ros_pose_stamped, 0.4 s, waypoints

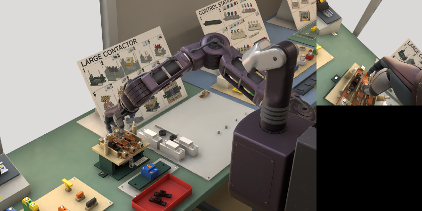R 539 73 127, 0 -1 -100, 100 -1 0, 18, tips 13 18 105, 13 60 106, 5 36 62, -8 34 55, -18 33 50. Base. Camera -394 896 979, 58 -63 -52, -74 -67 -1
pose: {position: {x: 0.5390, y: 0.0732, z: 0.1270}, orientation: {x: 0.711, y: 0.703, z: -0.001, w: 0.002}}
gripper: {position: 0.0176}
thumb: {thumb_x: 0.0128, thumb_y: 0.0183, thumb_z: 0.1046}
index: {index_x: 0.0129, index_y: 0.0605, index_z: 0.1058}
middle: {middle_x: 0.0051, middle_y: 0.0364, middle_z: 0.0623}
ring: {ring_x: -0.0080, ring_y: 0.0339, ring_z: 0.0549}
little: {little_x: -0.0178, little_y: 0.0330, little_z: 0.0496}
base: {forward: 0.0000, left: 0.0000, turn_left: 0.000}

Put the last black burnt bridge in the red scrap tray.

pose: {position: {x: 0.5388, y: 0.0855, z: 0.1247}, orientation: {x: 0.710, y: 0.704, z: -0.003, w: 0.001}}
thumb: {thumb_x: 0.0128, thumb_y: 0.0177, thumb_z: 0.1046}
index: {index_x: 0.0129, index_y: 0.0601, index_z: 0.1058}
middle: {middle_x: 0.0050, middle_y: 0.0368, middle_z: 0.0626}
ring: {ring_x: -0.0080, ring_y: 0.0341, ring_z: 0.0543}
little: {little_x: -0.0175, little_y: 0.0334, little_z: 0.0495}
base: {forward: 0.0002, left: 0.0001, turn_left: 0.000}
